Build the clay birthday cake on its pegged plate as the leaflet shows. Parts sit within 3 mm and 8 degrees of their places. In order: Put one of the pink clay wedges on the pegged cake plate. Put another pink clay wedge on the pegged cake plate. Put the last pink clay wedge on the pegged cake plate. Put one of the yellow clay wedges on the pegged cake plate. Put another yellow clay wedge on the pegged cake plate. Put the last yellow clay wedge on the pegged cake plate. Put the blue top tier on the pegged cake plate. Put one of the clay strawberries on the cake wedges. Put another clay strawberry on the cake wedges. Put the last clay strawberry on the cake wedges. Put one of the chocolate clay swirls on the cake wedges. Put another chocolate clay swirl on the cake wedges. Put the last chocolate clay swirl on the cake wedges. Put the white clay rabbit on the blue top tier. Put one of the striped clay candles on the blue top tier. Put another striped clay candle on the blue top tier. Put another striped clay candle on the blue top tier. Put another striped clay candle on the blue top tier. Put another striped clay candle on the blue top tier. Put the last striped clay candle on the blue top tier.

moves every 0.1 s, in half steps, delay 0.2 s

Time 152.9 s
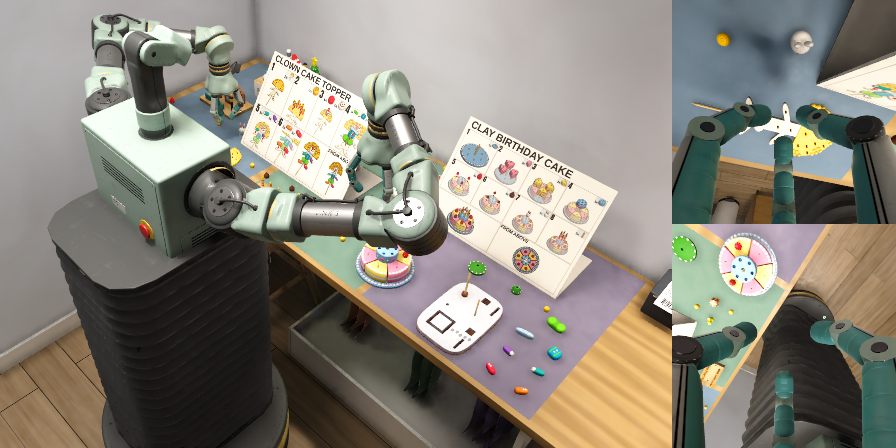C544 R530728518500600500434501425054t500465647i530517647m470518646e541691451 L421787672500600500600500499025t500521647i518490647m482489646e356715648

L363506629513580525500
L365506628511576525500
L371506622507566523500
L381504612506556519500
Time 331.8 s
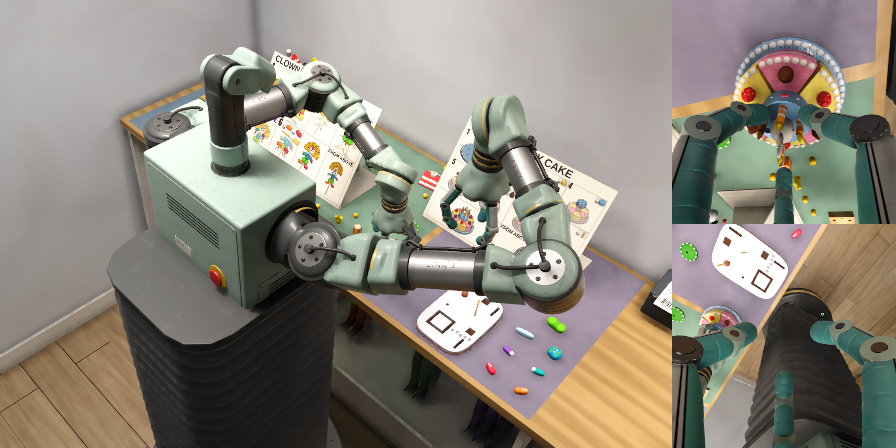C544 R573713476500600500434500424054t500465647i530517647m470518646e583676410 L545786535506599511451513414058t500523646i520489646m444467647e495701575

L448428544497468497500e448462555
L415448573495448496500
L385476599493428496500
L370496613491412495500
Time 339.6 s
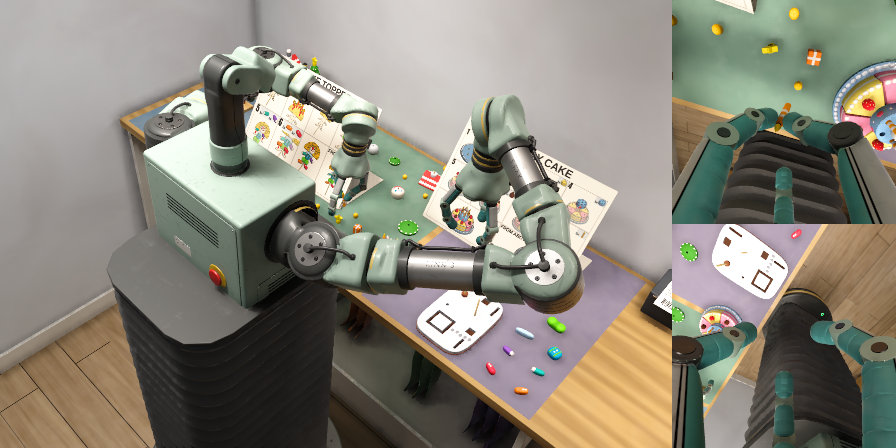C544 R573713476500600500434501424054t500465647i530517647m470518646e583676410 L521775562489599502599511505042t500507646i512492649m444467647e472707596

L602488416499506502500
L581490432
L562492447
L538498466500502500500
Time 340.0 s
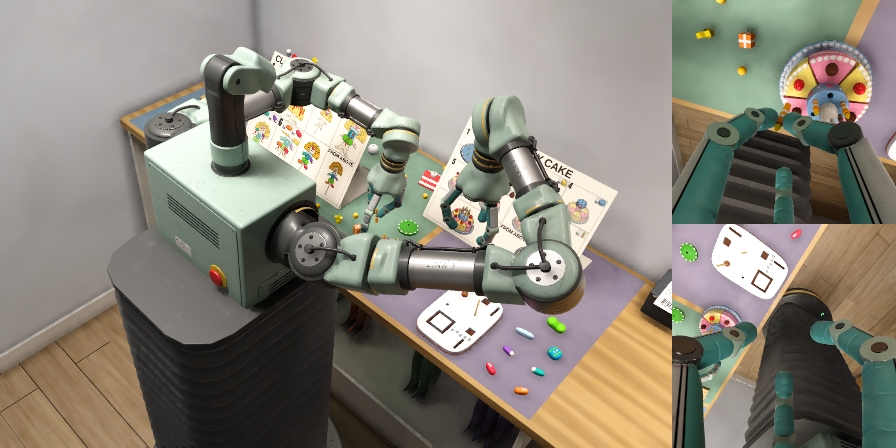C544 R573713476500600501434501425054t500465647i530517647m470518646e583676410 L540773547486599502599514501042t500507646i512492649m444467647e489706581

L519504481
L506516494
L499530497
L498540499
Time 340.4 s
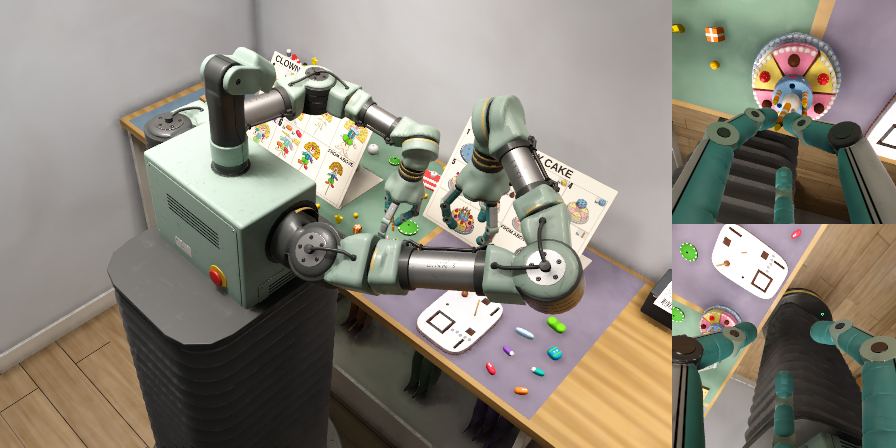C544 R573713476500600500434501424054t500465647i530517647m470518646e583676410 L546773542485599502599515500042t500507646i512492649m444467647e494706576

L496542499
L498530499
L496518499
hold
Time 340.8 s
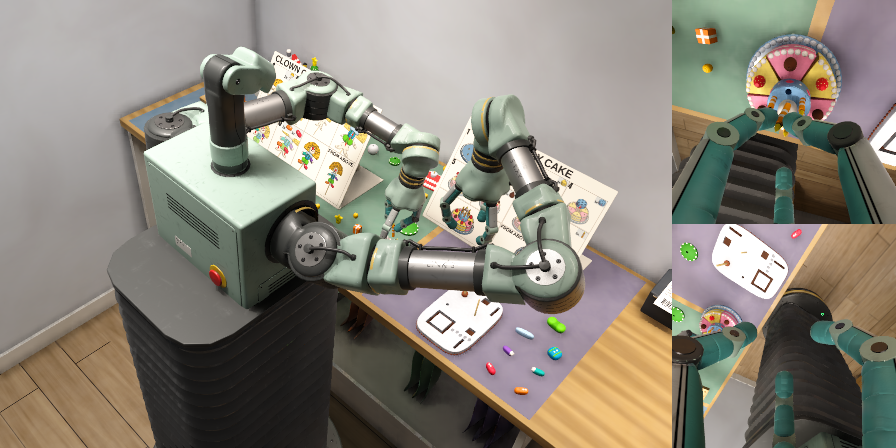C544 R573713476500600500434501424054t500465647i530517647m470518646e583676410 L546779542486599502599514500042t500507646i512492649m444467647e495710575

hold
hold
hold
hold
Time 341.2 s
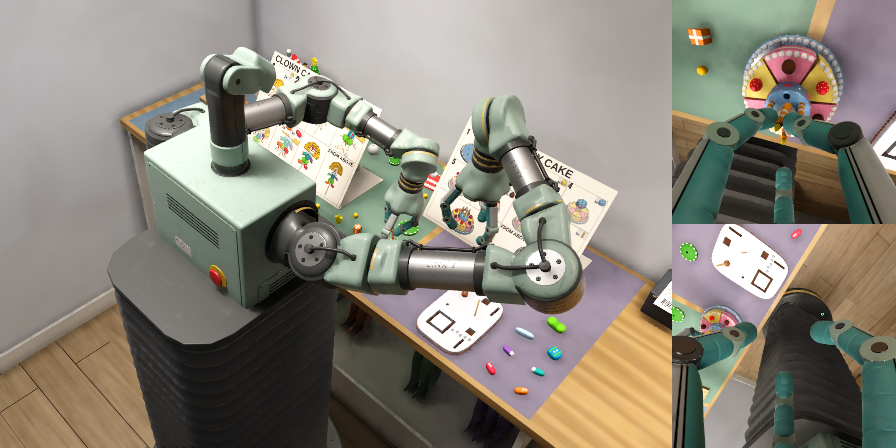C544 R573713476500600500434501424054t500465647i530517647m470518646e583676410 L546781542486599502599514500042t500507646i512492650m444467647e494711575

L497496501
L495496503
hold
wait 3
L501502498506500506500
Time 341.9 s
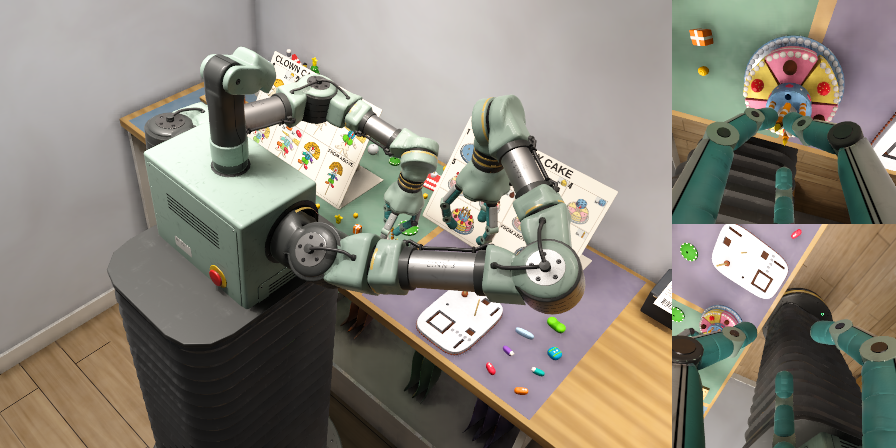C544 R573713476500600500434501424054t500465647i530517647m470518646e583676410 L546781542486599502599514500042t500507646i512492650m444467647e494711576

L503506499513500513500
L503512497513500513500
L501516498510500509500
L498520499e513520481
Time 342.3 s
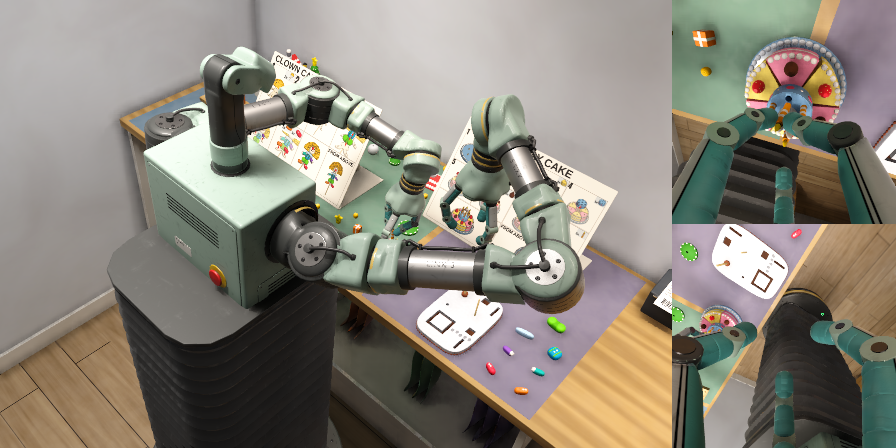C544 R573713476500600500434501424054t500465647i530517647m470518646e583676410 L547782542481598506598519501042t500507646i512492650m444467647e497710572

L496522501
L496522501
L496518501
L496514499
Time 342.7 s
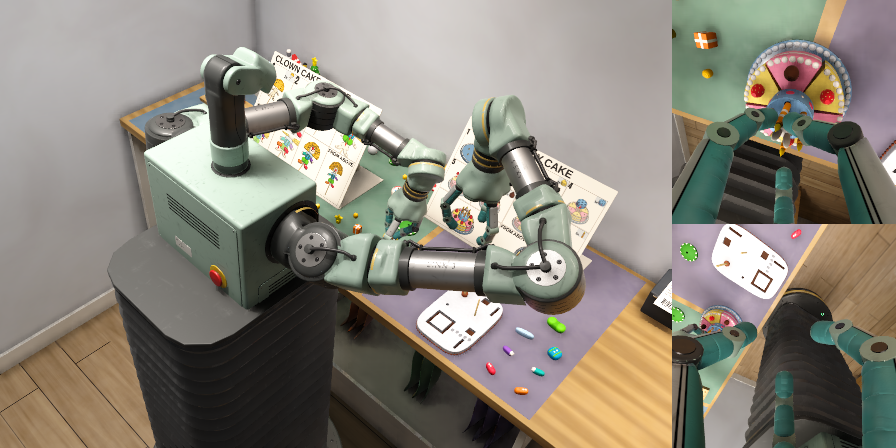C544 R573713476500600500434501425054t500465647i530517647m470518646e583676410 L547785542479598508598521501042t500507646i512492650m444467647e498712570

hold
hold
hold
hold
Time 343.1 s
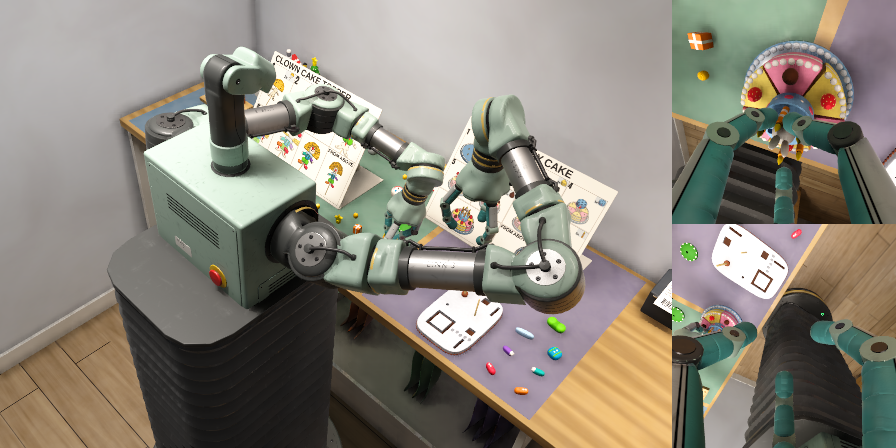C544 R573713476500600500434501424054t500465647i530517647m470518646e583676410 L547787542479598508598521501042t500507646i512492650m444467647e498714570

Lt500504499i503498500
hold
Lt500504499i503498500
Lt500504499i503498500
Lt500505500i503499500
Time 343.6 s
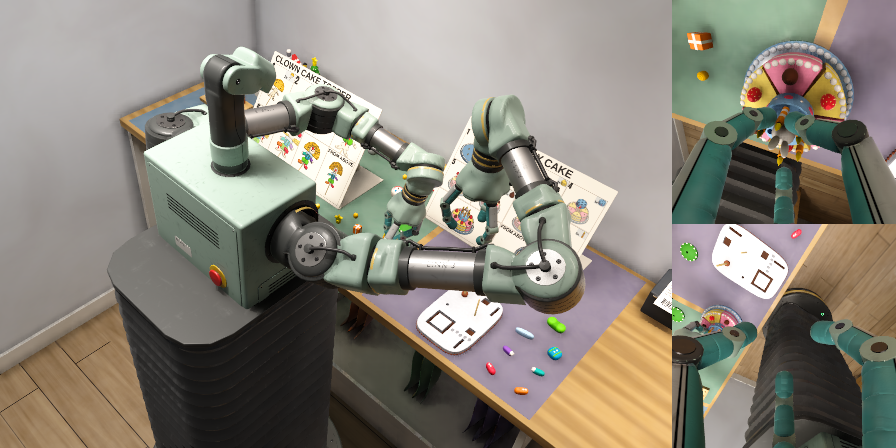C544 R573713476500600500434501424054t500465647i530517647m470518646e583676410 L547787542479598508598521501046t500511645i514491649m444467647e498714570

Lt500506501i504499500
Lt500508502
Lt500507501i503499499
Lt500504501i503498499
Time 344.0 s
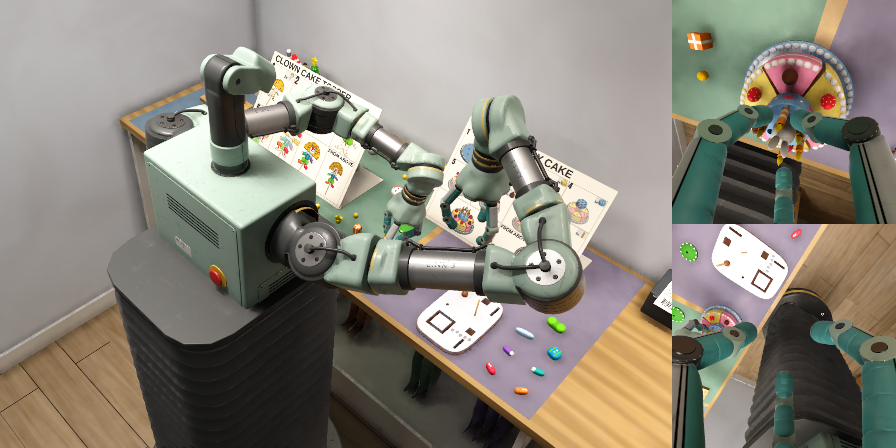C544 R573713476500600500434501424054t500465647i530517647m470518646e583676410 L547787542479598508598521501052t500517645i518489649m444467647e498714570

Li503498499
Li502499499
Li500500499
Li499501499
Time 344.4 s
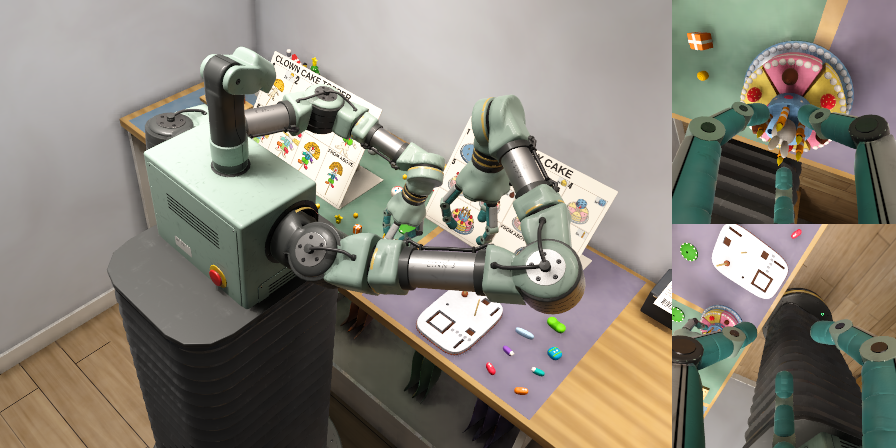C544 R573713476500600500434501424054t500465647i530517647m470518646e583676410 L547787542479598508598521501058t500522647i521488648m444467647e498714570

Li499501499
hold
hold
L497480501
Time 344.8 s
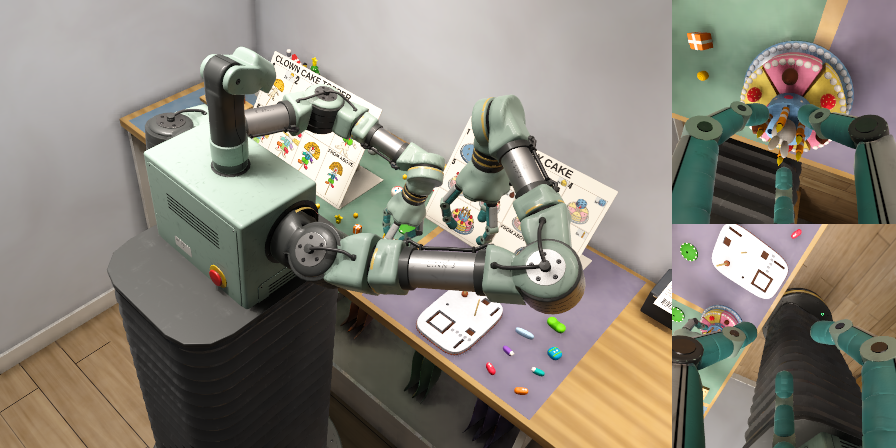C544 R573713476500600500434501424054t500465647i530517647m470518646e583676410 L547787542479598508598521501058t500522647i520488647m444467647e498714570

L496460501
L487434506501496498500
L472420516501492498500
L434430541502482494500
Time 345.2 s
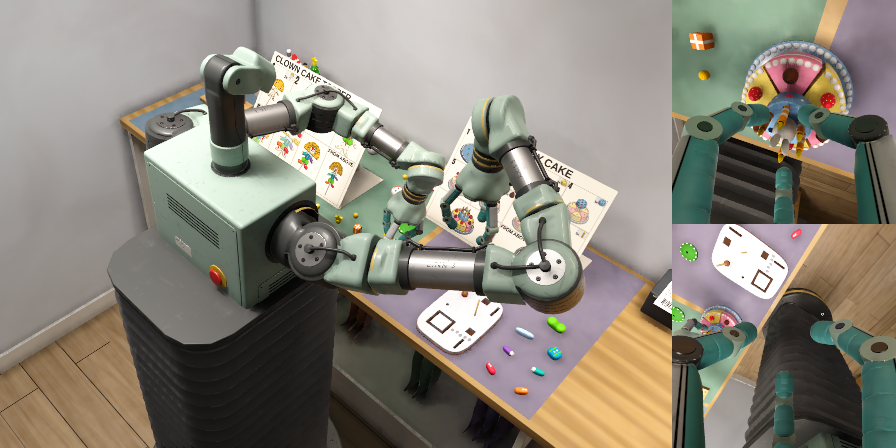C544 R573713476500600500434500424054t500465647i530517647m470518646e583676410 L547785542480598508598520501057t500522647i520489647m444467647e498711571

L396452567503474492500
L363480590503464491500e375502625
L347500601504456489500e354522624
L340514603504450489500
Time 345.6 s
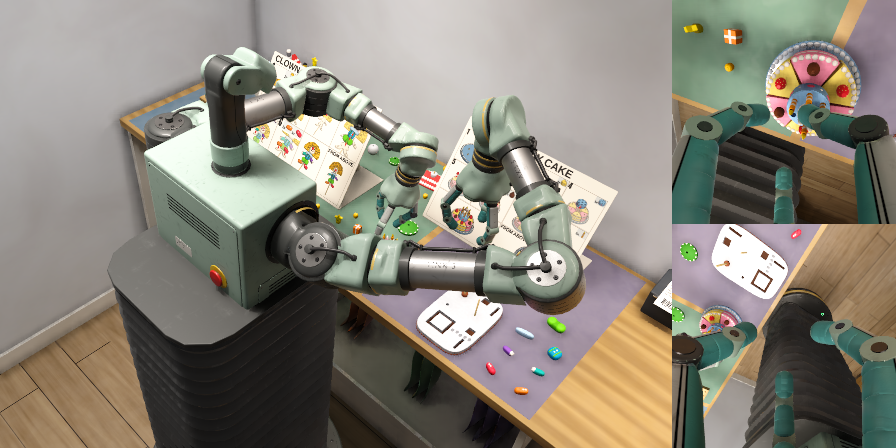C544 R573713476500600501434501424054t500465647i530517647m470518646e583676410 L538775548482598508598517510057t500522647i520489647m444467647e487706584

L337522604504446487500
L337526604502442486500
L335528604502440486500
L335526604502440488500
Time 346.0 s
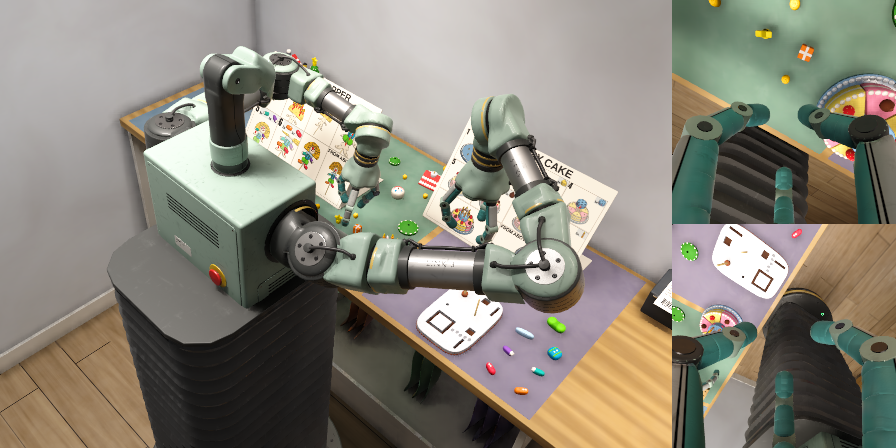C544 R573713476500600500434501424054t500465647i530517647m470518646e583676410 L515777564487599506593511534057t500522647i520489647m444467647e461711601

L335528604500440487500
L335528604500442487500
L340528603500444487500
L345526599499450489500
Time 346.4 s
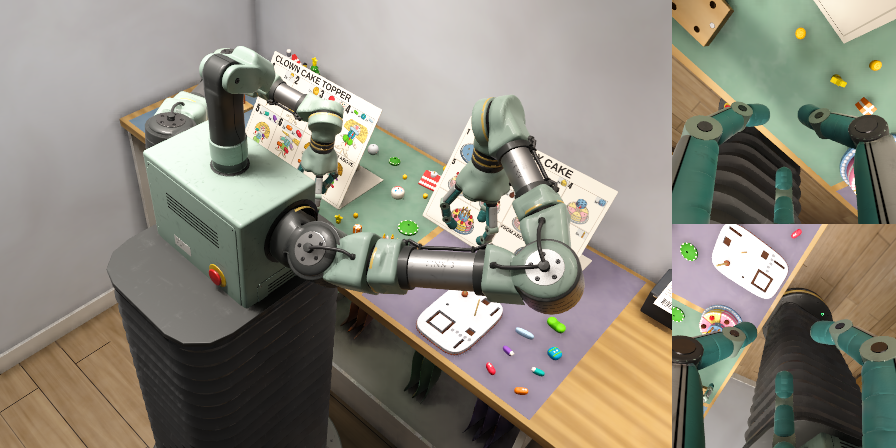C544 R573713476500600501434501424054t500465647i530517647m470518646e583676410 L491782579493600503579504561057t500522647i520489647m444467647e428715608

L356522592499456491500
L374520581498464493500
L391516569499472496500
L412514555499478497500
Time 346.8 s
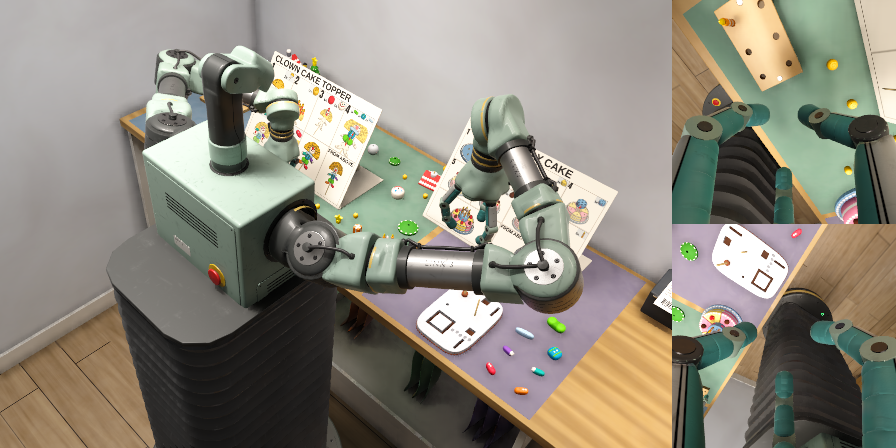C544 R572713476500600501434501424054t500465647i530517647m470518646e583676410 L469786594498600501561500579057t500522647i520489647m444467647e399715605

L431510545501484498500
L455506527
hold
L490500505500498500500
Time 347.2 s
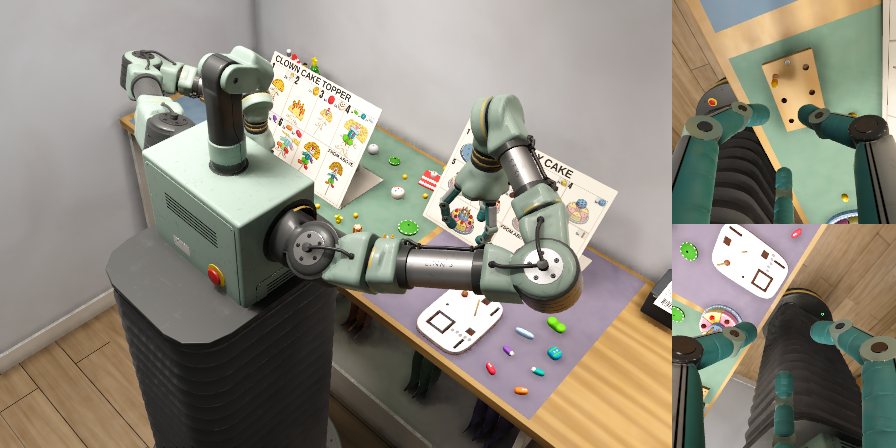C544 R572713476500600500434501424054t500465647i530517647m470518646e583676410 L456788602500600500551500586057t500522647i520489647m444467647e386714601

hold
hold
hold
hold
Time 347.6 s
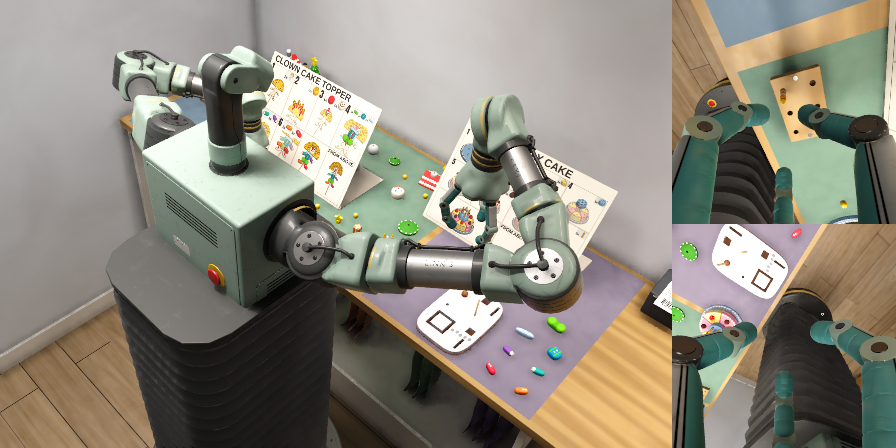C544 R572713476500600500434500424054t500465647i530517647m470518646e583676410 L454789604500600500550500587057t500522647i520489647m444467647e385714600

hold
hold
L501496496
hold
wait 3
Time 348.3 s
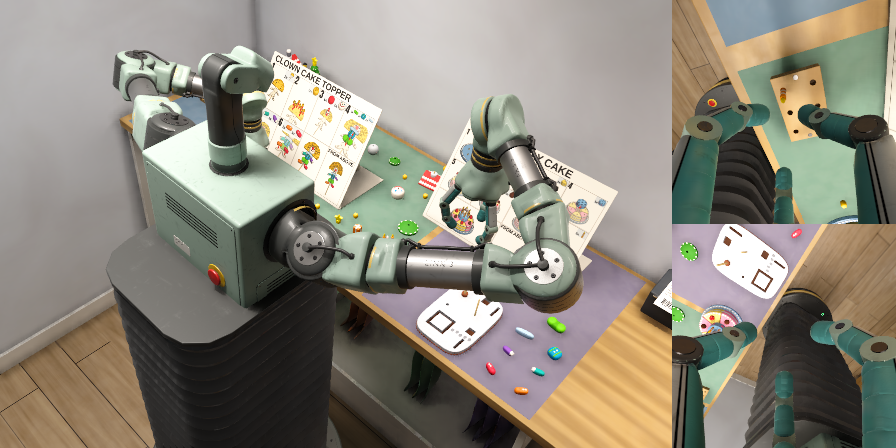C544 R572713476500600500434501424054t500465647i530517647m470518646e583676410 L454789603500600500550500587057t500522647i520489647m444467647e385714600

L499516497
L498532499
L498550499
L498556499501500498500
L499554497
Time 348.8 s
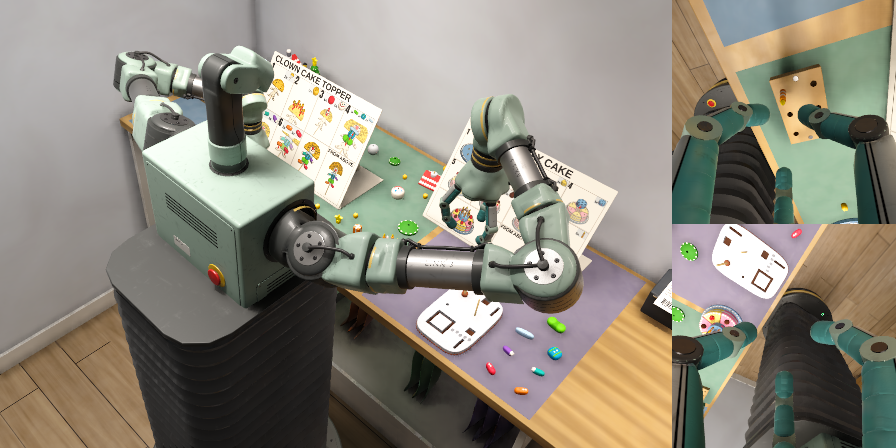C544 R572713476500600500434501424054t500465647i530517647m470518646e583676410 L454792603500600500550500587057t500522647i520489647m444467647e386715600

L497544497
L499528497
hold
hold
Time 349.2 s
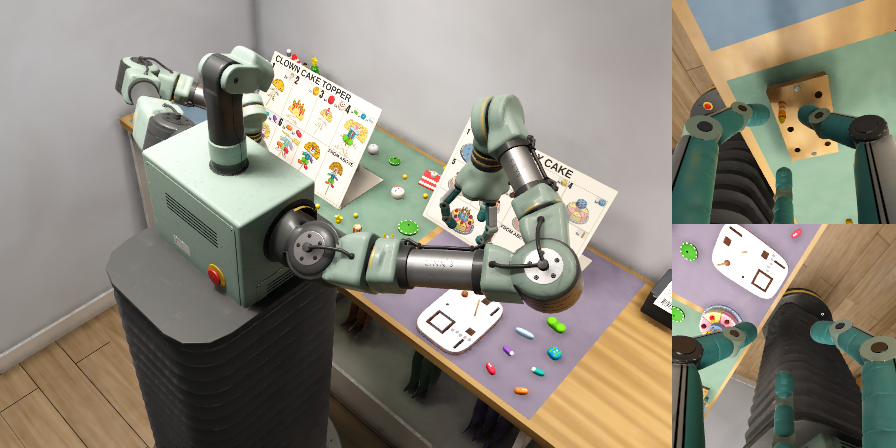C544 R572713476500600500434500424054t500465647i530517647m470518646e583676410 L454800603500600500550500587057t500522647i520489647m444467647e387718600

hold
hold
Lt500496501i497502501
hold
Lt500496501
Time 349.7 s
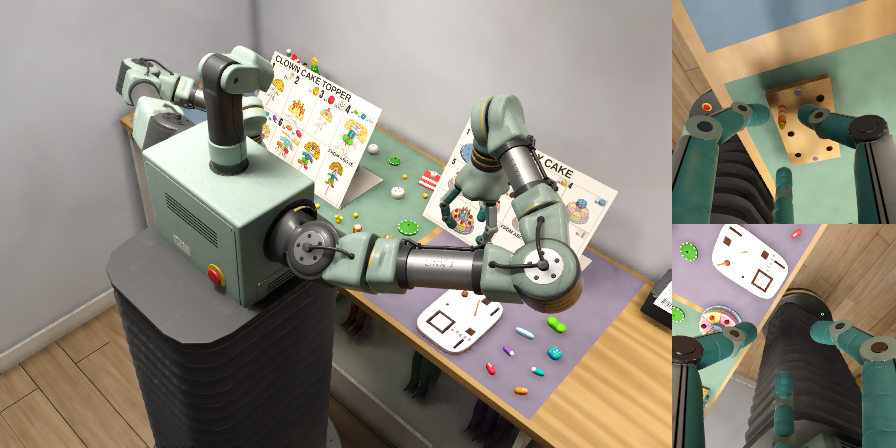C544 R572713476500600500434501424054t500465647i530517647m470518646e583676410 L454800603501600500550500587057t500522647i519489647m444467647e387719600

Lt500496501i497502501
Lt500496500i497502500
Lt500495499i497502500
Lt500493499i497502500
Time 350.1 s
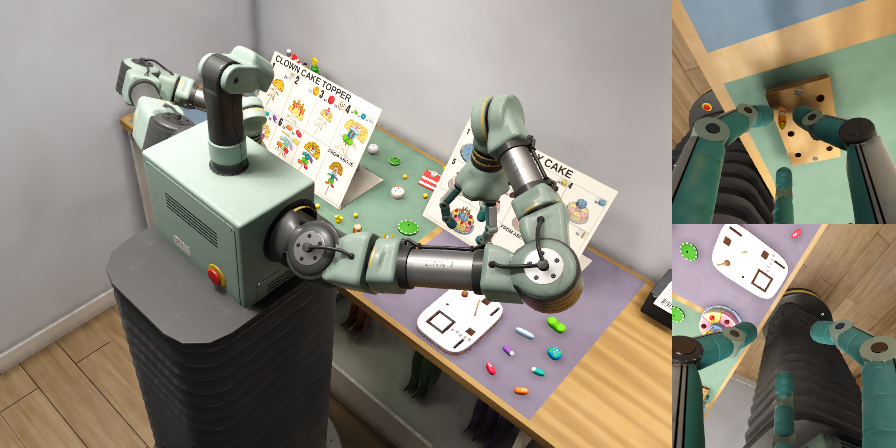C544 R572713476500600500434501424054t500465647i530517647m470518646e583676410 L454800603501600500550500587050t500516648i516491648m444467647e387719600

Lt500494499i496502500
Lt500496499i496502499
Lt500498499i495502499
Lt500496499i495503499
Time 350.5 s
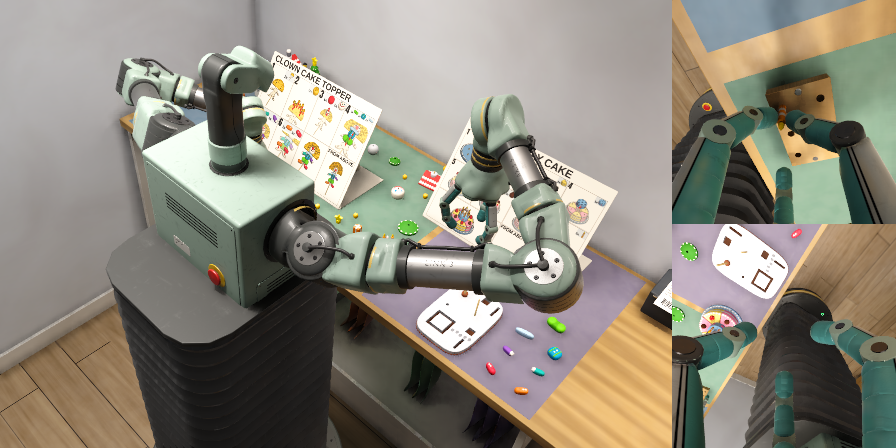C544 R572713476500600500434501424054t500465647i530517647m470518646e583676410 L454800603501600500550500587043t500510647i512493648m444467647e387719600

Lt500495498
Lt500494498
hold
L499496497t500495498i497504498
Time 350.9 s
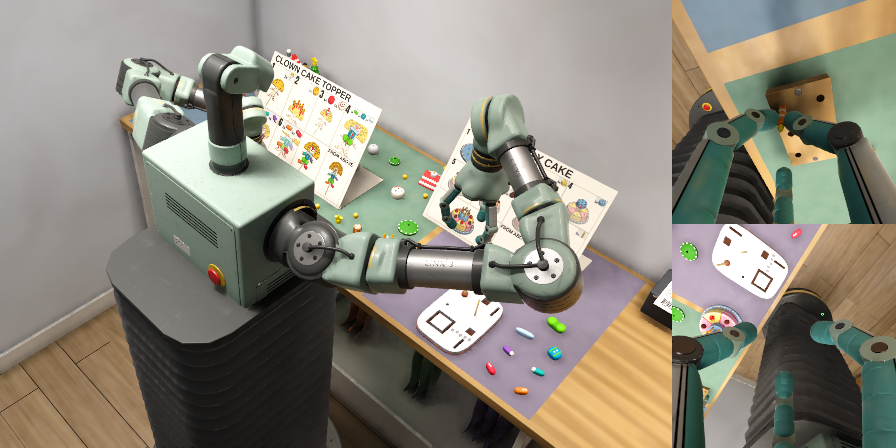C544 R572713476500600500434501424054t500465647i530517647m470518646e583676410 L454800603501600500550500587041t500508647i511492649m444467647e387719600

L499482497t500496498
L499460497
L498430499
L506406496500498500500
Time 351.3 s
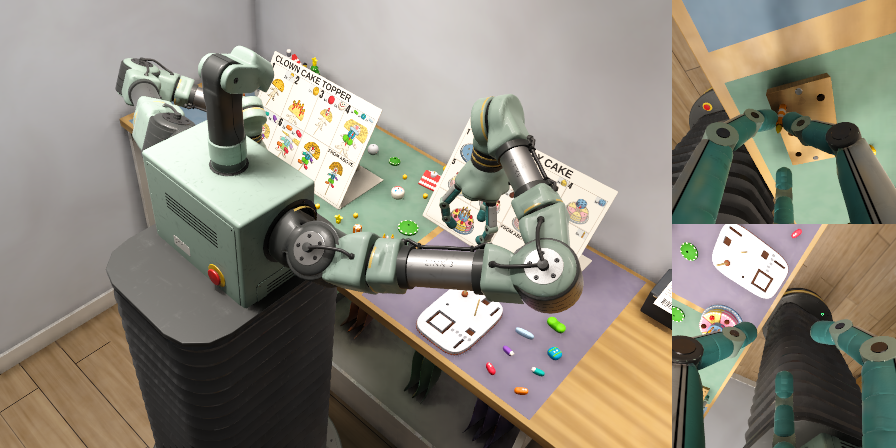C544 R572713476500600500434500424054t500465647i530517647m470518646e583676410 L454799603501600500550500587041t500507647i511491649m444467647e386718600

L535398471498488499500
L571404443496476499500
L608424416496466501500e609502540
L632444400494456500500e644514543
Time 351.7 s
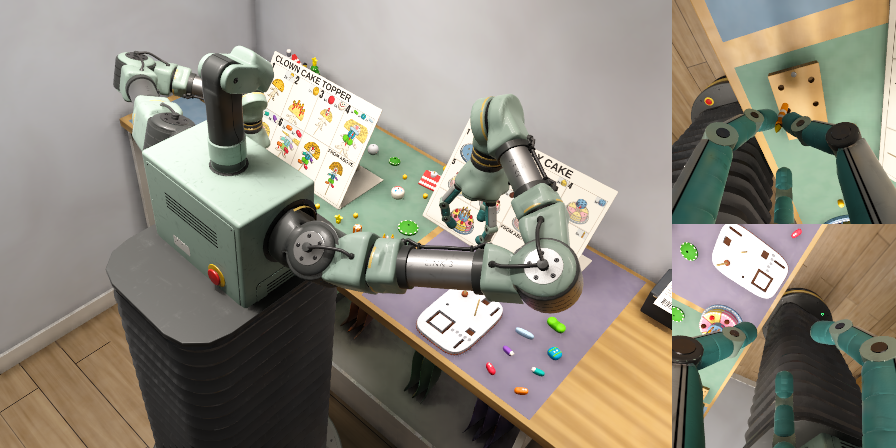C544 R572713476500600500434501424054t500465647i530517647m470518646e583676410 L457785600501600500546500589041t500507646i511491649m444467647e388714601

L646462390494450500500
L649474385492444499500
L651478381492442499500
L651482381490440499500
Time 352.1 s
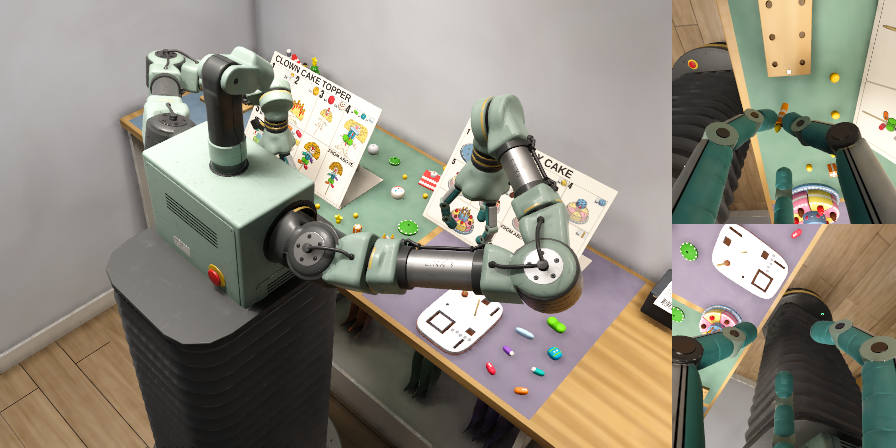C544 R573713476500600500434500424054t500465647i530517647m470518646e583676410 L478779586502600497524503597041t500507646i511491649m444467647e410717607

L651482381490438499500
L653484382489438501500
L651484381489438501500
L650484383491442501500
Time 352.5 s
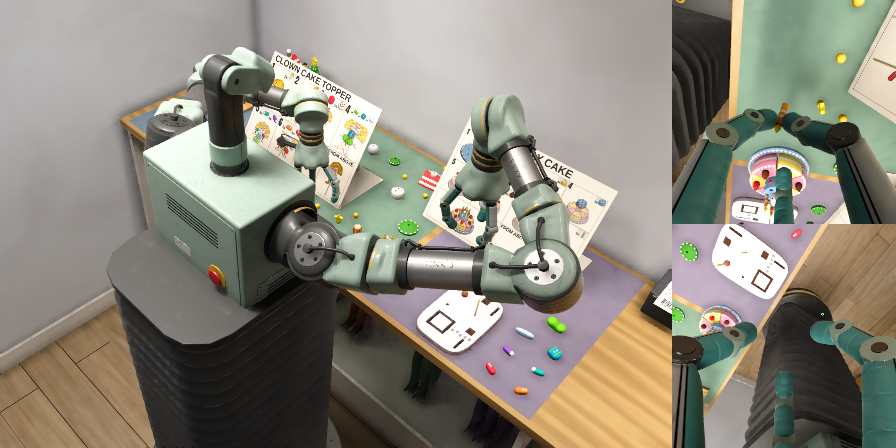C544 R573713476500600500434501424054t500465647i530517647m470518646e583676410 L501776569503600493493507599041t500507646i511491649m444467647e437723606

L642484389491446501500
L631484398491454501500
L614486409493462502500
L597488423494470500500
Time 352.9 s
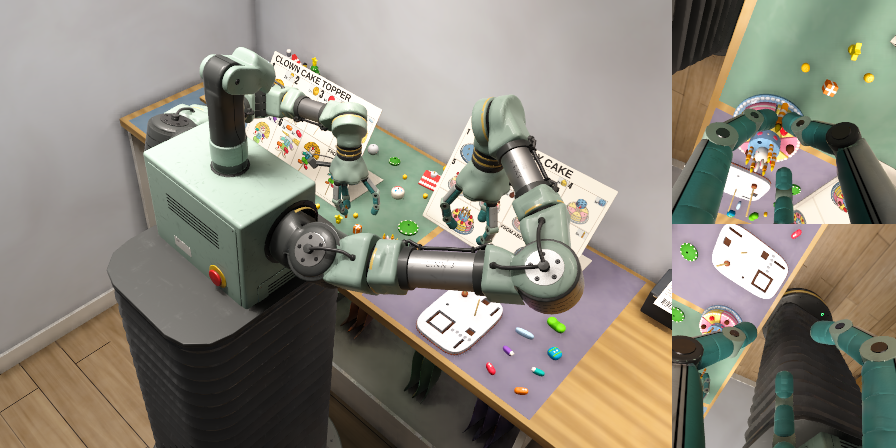C544 R573713476500600500434501424054t500465647i530517647m470518646e583676410 L523774552504599489465511593041t500507646i511491649m444467647e463727597

L579490438496478501500
L561492450496484499500
L540498469498490499500
L521504482
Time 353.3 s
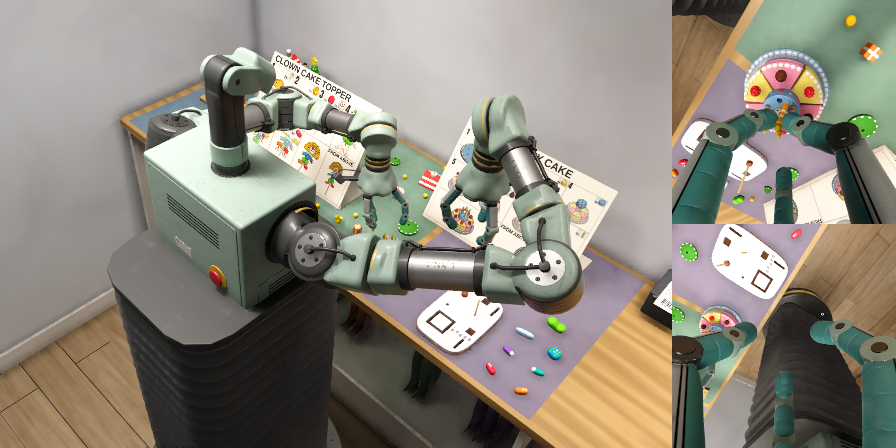C544 R573713476500600500434501424054t500465647i530517647m470518646e583676410 L537773541505599487452513587041t500507646i511491649m444467647e477728588

L506516494
L499528497
L496538499
L496542499
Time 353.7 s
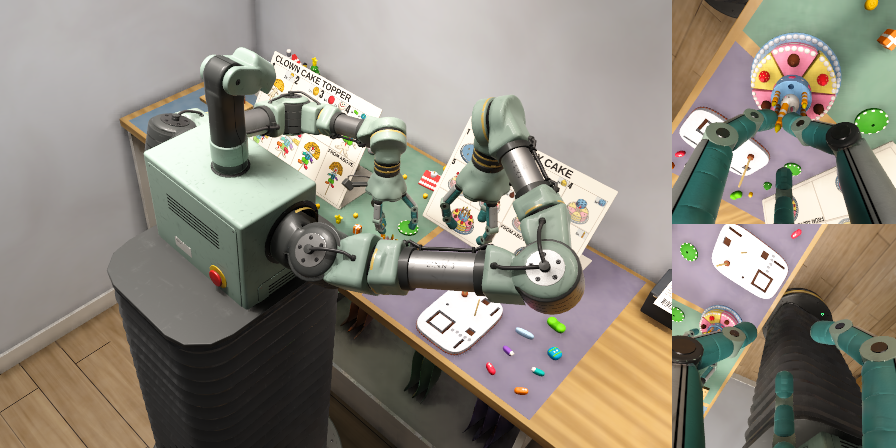C544 R573713476500600500434501424054t500465647i530517647m470518646e583676410 L540775539505599487450514586041t500507646i511491649m444467647e479729586

L498532499
hold
hold
hold
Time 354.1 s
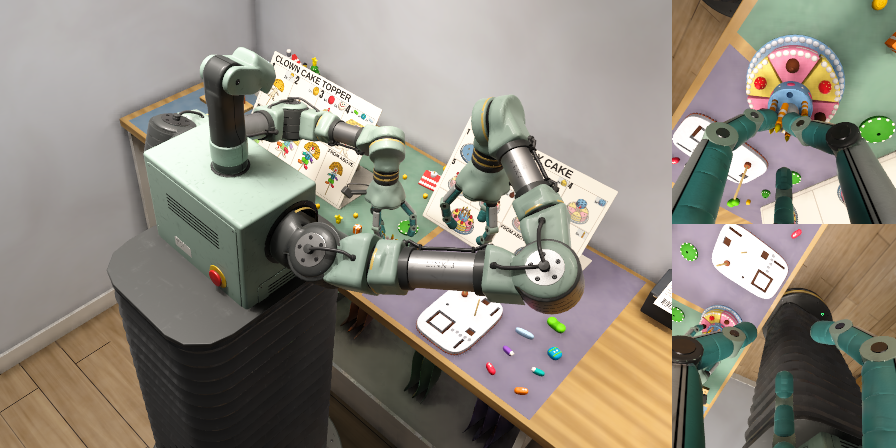C544 R573713476500600500434501424054t500465647i530517647m470518646e583676410 L540780539505599487450514586041t500507646i511491649m444467647e479733585

hold
hold
hold
L496498501
L495498503
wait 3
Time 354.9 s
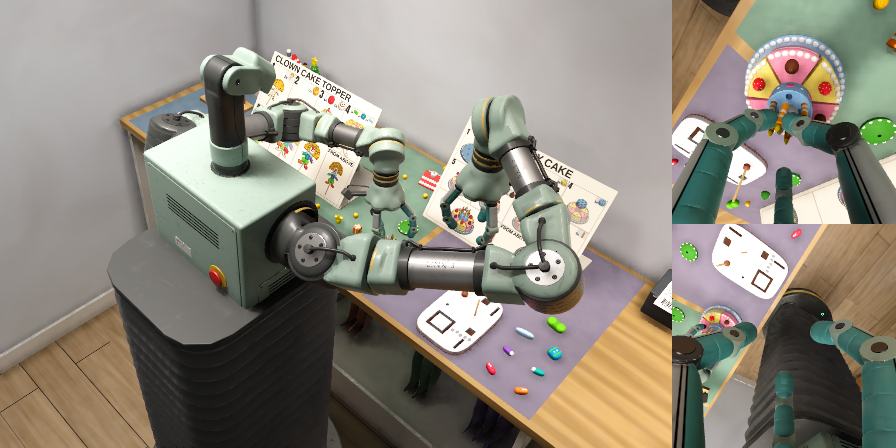C544 R573713476500600501434501424054t500465647i530517647m470518646e583676410 L540781539505599487450514586041t500507646i511491649m444467647e478733585

hold
L496502501499500502500
L496506501497500503500
L496512501
L497516501
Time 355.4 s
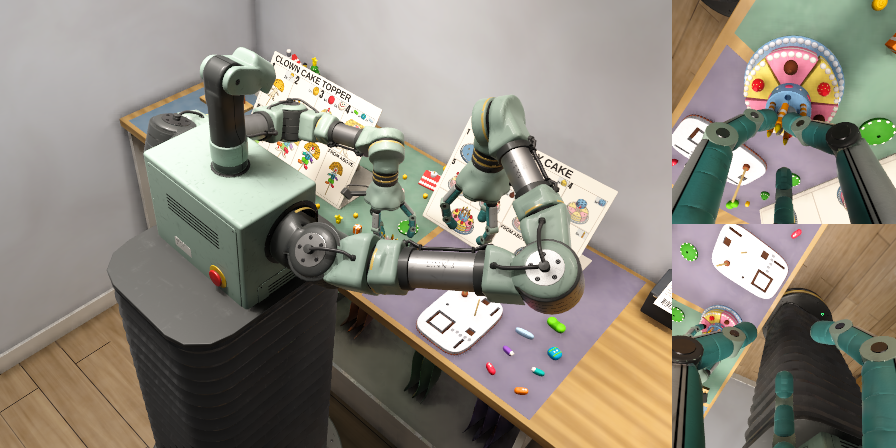C544 R573713476500600500434501424054t500465647i530517647m470518646e583676410 L539781539505599487450514586041t500507646i511491649m444467647e478734585

L497518501
L497520501
L497522501
L498520499
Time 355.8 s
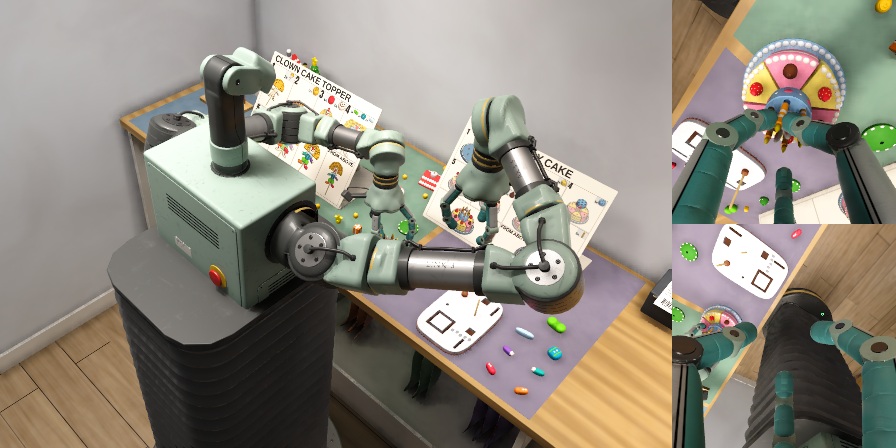C544 R573713476500600500434501424054t500465647i530517647m470518646e583676410 L539784540504599486450514585041t500507646i511491649m444467647e478735585

L498514499
hold
hold
hold
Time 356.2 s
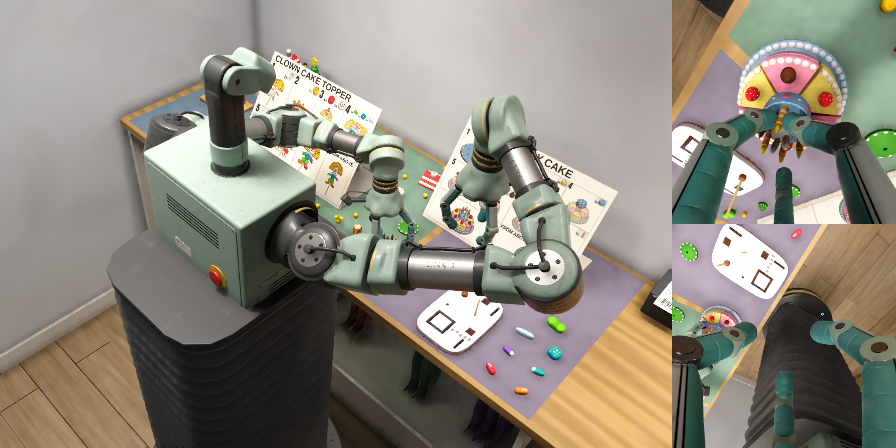C544 R573713476500600500434501424054t500465647i530517647m470518646e583676410 L540787540504599486450514586041t500507646i511491649m444467647e477737584

hold
Lt500504500i503498500
L496498501
Li503498500
Lt500504499i503499500
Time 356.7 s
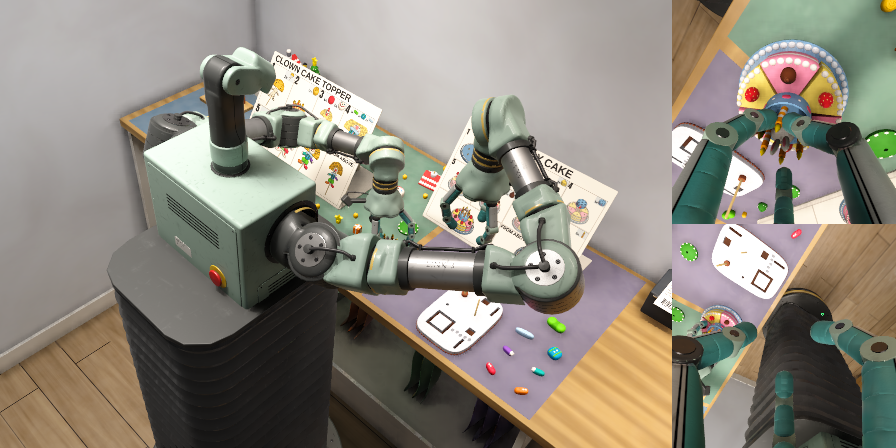C544 R573713476500600500434501424054t500465647i530517647m470518646e583676410 L540787540504599486450514585043t500509646i512491649m444467647e477737584

Lt500504499i504499500
Lt500504499i504500500
Lt500505500i504499499
Lt500506501i504499500
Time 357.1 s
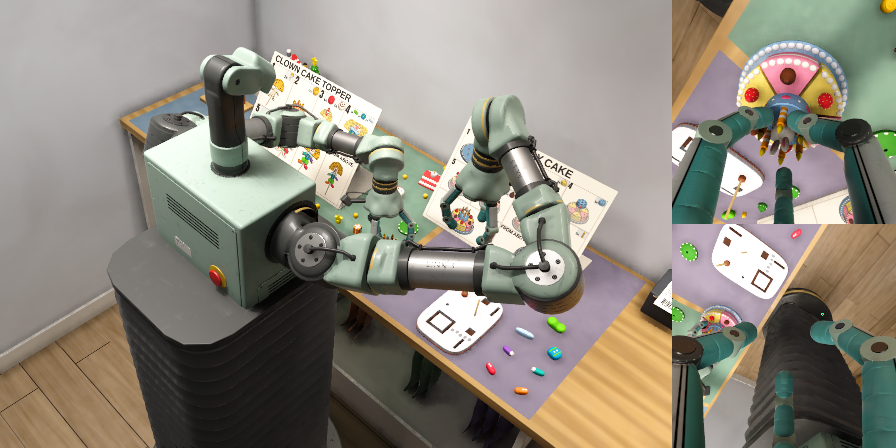C544 R573713476500600500434501424054t500465647i530517647m470518646e583676410 L539787540504599486450514586049t500513645i516489649m444467647e477737584

Lt500507501i503499499
hold
hold
Li500500499
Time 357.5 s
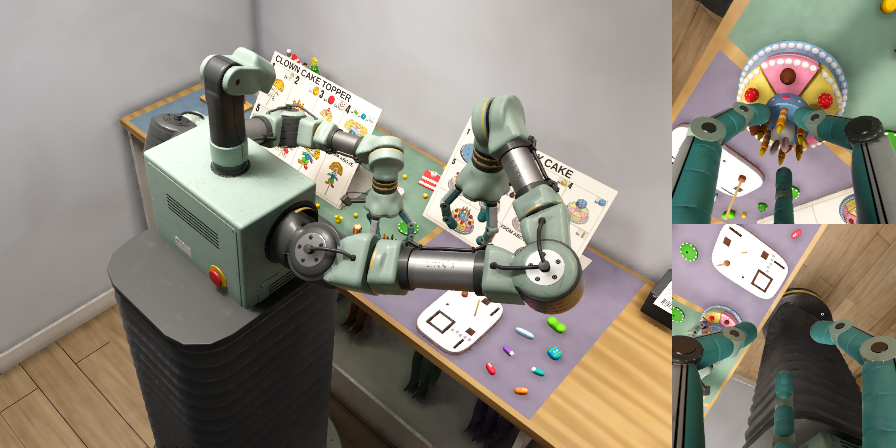C544 R573713476500600500434501424054t500465647i530517647m470518646e583676410 L539787540504599486450514585057t500521646i520488648m444467647e477737584

hold
hold
L498484499
L498468499
